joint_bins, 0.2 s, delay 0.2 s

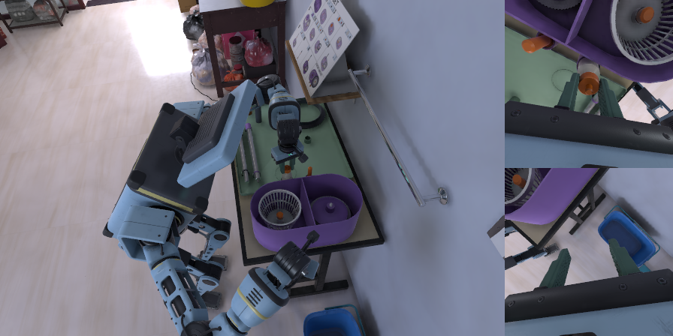R joints 116 55 -57 103 101 -97 -21, 524 -257 967, 12 35 -93, 95 -32 0, 60. L joints 132 38 -81 114 103 -100 20, 450 144 931, -1 -1 -100, -85 -53 1, 30. Torso joints 299. Base. Camera 511 -683 1959, -15 62 -77, 99 14 -7

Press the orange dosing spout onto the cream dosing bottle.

128 128 128 128 128 128 128 139 127 128 127 129 127 129 128 0 128 128 128 128
